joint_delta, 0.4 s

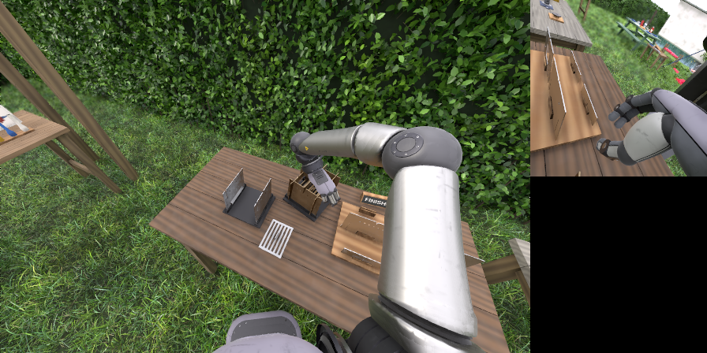R joints 122 23 29 82 130 103 25, 442 -252 1019, -3 -38 -93, -98 -17 10, 25, tips 13 21 104, 20 58 105, 6 58 105, -9 34 55. Torso joints 826. Base. Camera 130 -9 1497, 66 -6 -75, -9 -100 0

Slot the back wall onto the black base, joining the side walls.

R518663405433550521556500t500501500i500499500m500500500r500500500 B500500500
